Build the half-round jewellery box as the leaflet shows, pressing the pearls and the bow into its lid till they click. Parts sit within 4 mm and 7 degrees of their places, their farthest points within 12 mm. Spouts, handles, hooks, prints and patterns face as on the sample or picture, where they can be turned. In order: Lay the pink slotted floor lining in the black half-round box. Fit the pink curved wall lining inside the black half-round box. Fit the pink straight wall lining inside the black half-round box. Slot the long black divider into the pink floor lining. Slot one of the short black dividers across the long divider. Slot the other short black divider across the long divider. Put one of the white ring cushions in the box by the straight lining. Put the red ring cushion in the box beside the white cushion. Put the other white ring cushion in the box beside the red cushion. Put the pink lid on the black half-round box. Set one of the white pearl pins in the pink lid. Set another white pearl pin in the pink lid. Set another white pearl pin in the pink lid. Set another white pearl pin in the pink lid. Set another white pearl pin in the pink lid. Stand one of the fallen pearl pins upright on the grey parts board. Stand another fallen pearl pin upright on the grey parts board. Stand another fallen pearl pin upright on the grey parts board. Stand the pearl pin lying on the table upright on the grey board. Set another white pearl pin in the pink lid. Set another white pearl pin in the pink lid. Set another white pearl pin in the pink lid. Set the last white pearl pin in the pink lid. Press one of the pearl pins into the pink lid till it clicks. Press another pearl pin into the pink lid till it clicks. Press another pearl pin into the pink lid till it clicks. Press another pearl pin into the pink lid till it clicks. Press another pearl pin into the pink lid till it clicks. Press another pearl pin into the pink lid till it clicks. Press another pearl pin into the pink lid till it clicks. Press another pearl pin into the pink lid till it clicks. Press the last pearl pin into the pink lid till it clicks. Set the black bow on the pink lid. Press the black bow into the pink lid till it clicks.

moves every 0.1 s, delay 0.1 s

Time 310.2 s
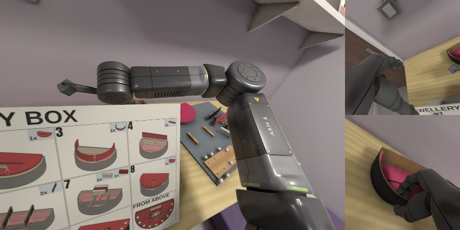C536 R465577334500600500479500598022t515529625i524565625m507565626r490540566l479539560e549520324 L429494284500600500561500421096t515512623i523394624m506394625r490460567l479461560e413498216 E462522

R500496504
R499500506
R499507505
R499511503
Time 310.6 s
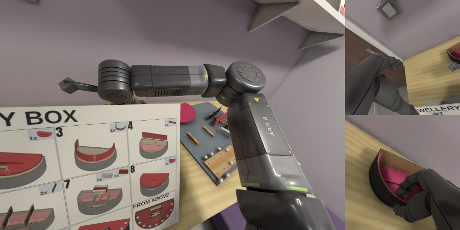C536 R465577336501600500479500598022t515529625i524565625m507565626r490540566l479539560e549520325 L429494284500600500561500421096t515512623i523394624m506394625r490460567l479461560e413498216 E462522

R500509501
R500505499
hold
hold
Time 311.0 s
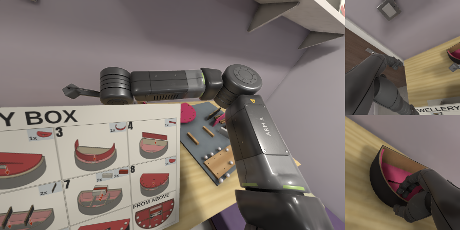C536 R465581337501600500479500598022t515529625i524565625m507565626r490540566l479539560e548522325 L429494284500600500561500421096t515512623i523394624m506394625r490460567l479461560e413498216 E462522

hold
Rt500506500i500495500m500494500
hold
Rt500506500i500494500m500494500
Rt500506500i500494500m500494500
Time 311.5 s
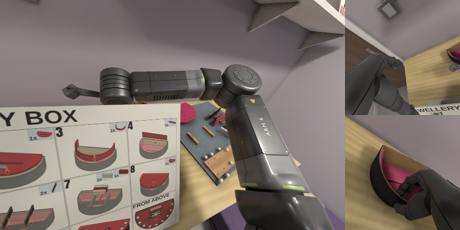C536 R465581337501600500479500598012t515534625i524561626m507560626r490540566l479539560e548522325 L429494284500600500561500421096t515512623i523394624m506394625r490460567l479461560e413498216 E462522

Rt500505500i500494500m500494500
Rt500502500i500494500m500499500
R501500499t500505498i499498499m499498498r500500499l500500499
Rt501510496i499497498m499496497r500500497l500500498
